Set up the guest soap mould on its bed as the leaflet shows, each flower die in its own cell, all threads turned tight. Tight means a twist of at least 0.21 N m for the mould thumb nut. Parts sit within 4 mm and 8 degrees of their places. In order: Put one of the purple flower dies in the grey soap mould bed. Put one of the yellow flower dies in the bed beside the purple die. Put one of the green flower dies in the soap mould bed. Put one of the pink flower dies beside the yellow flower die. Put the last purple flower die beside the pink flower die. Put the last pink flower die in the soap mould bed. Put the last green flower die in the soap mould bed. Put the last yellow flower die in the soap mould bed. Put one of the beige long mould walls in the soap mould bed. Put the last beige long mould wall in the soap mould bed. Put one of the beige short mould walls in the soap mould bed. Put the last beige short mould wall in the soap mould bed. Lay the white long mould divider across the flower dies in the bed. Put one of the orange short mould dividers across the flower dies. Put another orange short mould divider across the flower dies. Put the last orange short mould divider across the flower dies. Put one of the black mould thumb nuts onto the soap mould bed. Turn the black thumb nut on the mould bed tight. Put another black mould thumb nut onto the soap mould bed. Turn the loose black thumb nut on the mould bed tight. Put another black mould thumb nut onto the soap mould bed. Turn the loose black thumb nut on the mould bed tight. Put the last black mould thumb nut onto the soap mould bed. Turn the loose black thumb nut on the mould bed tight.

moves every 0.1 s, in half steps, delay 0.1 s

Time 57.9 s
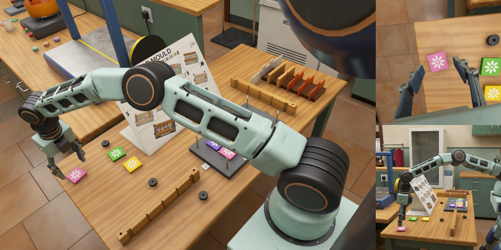C545 R380674387489599508558500581074e469582362

R497532499
R497538497500498500500
R499534498
R500522500
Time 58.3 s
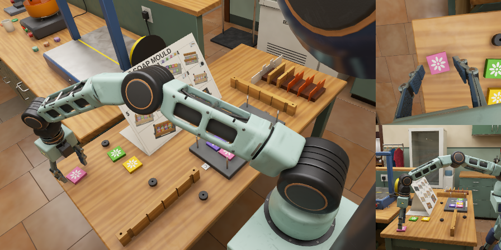C545 R379679387489599508558500581074e468585362

R500512500500500500473
hold
R501502502
hold
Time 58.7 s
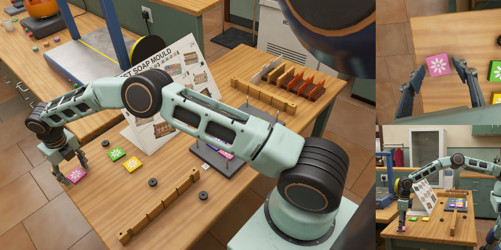C545 R379683387489599508557500582066e468587362

hold
hold
hold
hold
R502478499
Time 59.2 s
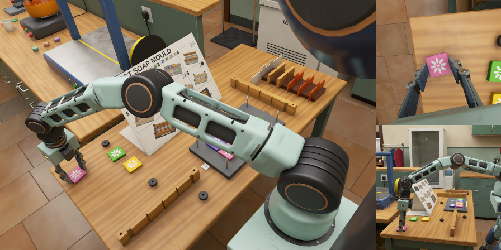C545 R379683387489599508557500582052e468587363

R504454501
R519424506500502500500
R536408513
R560402521498504501500e560408521
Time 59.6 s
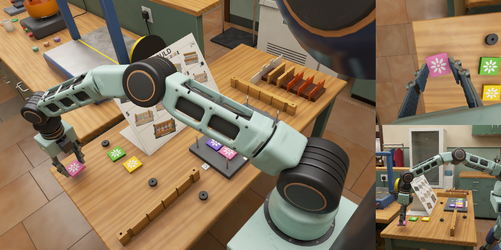C545 R382671388488599509558500581052e470579363

R583416526e574406525
R602434532499504498500e584406521
R612454535499504498500
R620470538499504498500
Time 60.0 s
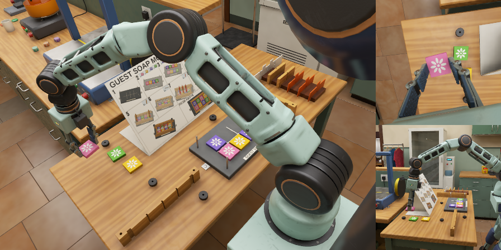C545 R402655394488599509561500580052e487558367

R622482540499504496500
R624492539499504496500
R622498540499504498500
R622502540499504498500
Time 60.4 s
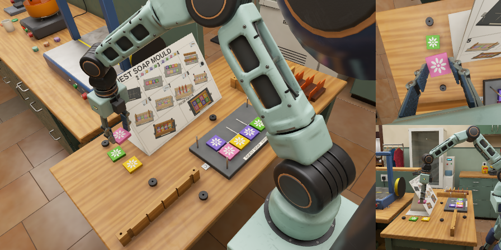C545 R429651402489599509563500578052e506542367

R622506540499504498500
R622508540499504498500
R622506540499504498500
R620506538499504498500
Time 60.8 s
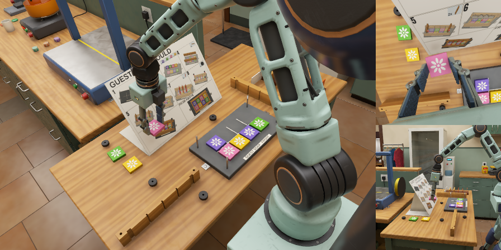C545 R457653410489599510565500576052e522534365

R622508540499506498500e561484493
R622510540
R622514540500504500500
R624518539500504500500
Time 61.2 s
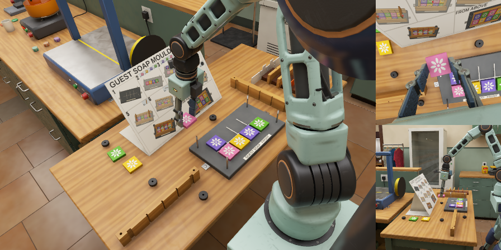C545 R484655418490599510568500574052e536530363

R622522540499504498500
R620530540499504498500
R613538537501504497500
R600550530502504499500
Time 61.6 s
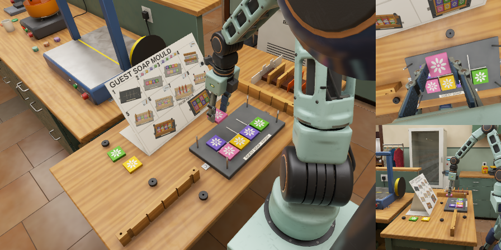C545 R511661426490599509570500571052e547530364

R576556524502504499500
R550556516
R520542508499502498500
R504522501
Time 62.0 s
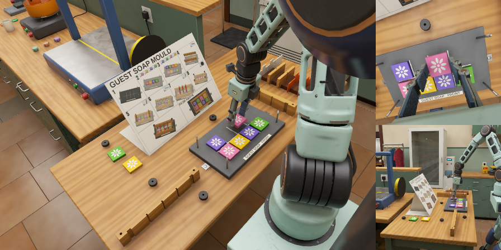C545 R526673430490599510572500570052e554535371

hold
R500500500
hold
R498502501
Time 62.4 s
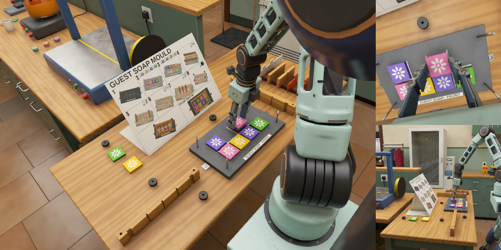C545 R526674430491599510572500569052e554537373

R498510501
R499520503
R499522503
R500518500
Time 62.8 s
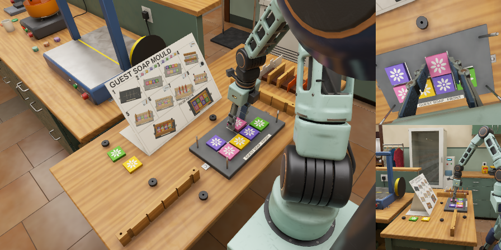C545 R526677430491599510572500570052e553538375

hold
hold
hold
R500500500500500500510
R500500500500500500506
